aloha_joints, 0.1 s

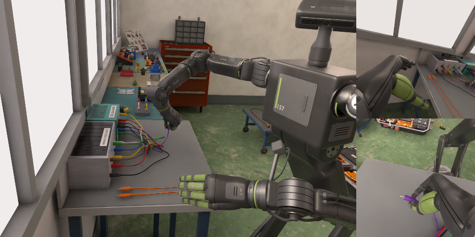R joints 95 68 -118 92 -84 99 60, 336 -479 60, 1 -48 -88, -87 42 -24, 2, tips 16 34 125, 16 57 126, 6 45 63, -10 41 57, -22 41 52. L joints 32 50 -27 99 102 -42 14, 526 161 191, -2 -85 -53, -96 17 -23, 96, tips 15 12 123, 21 -106 124, 4 -106 125, -13 -107 122, -28 -104 102. Torso joints 455. Base. Camera 872 685 602, -42 -83 -36, -90 42 6
[0.557, 0.878, -0.475, 1.731, 1.779, -0.738, 0.244, 1.00, 0.015, 0.012, 0.123, 0.021, -0.106, 0.124, 0.004, -0.106, 0.125, -0.013, -0.107, 0.122, -0.028, -0.104, 0.102, 1.657, 1.188, -2.051, 1.614, -1.468, 1.725, 1.050, 0.02, 0.016, 0.034, 0.125, 0.016, 0.057, 0.126, 0.006, 0.045, 0.063, -0.010, 0.041, 0.057, -0.022, 0.041, 0.052, 0.455, 0.000, 0.000, 0.000]

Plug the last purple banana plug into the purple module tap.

[0.556, 0.878, -0.475, 1.731, 1.779, -0.738, 0.244, 1.00, 0.015, 0.012, 0.123, 0.021, -0.106, 0.124, 0.004, -0.106, 0.125, -0.013, -0.107, 0.122, -0.028, -0.104, 0.102, 1.660, 1.125, -2.056, 1.575, -1.495, 1.788, 0.920, 0.00, 0.017, 0.045, 0.122, 0.018, 0.046, 0.122, 0.006, 0.045, 0.063, -0.011, 0.042, 0.057, -0.022, 0.042, 0.051, 0.455, 0.000, 0.000, 0.000]
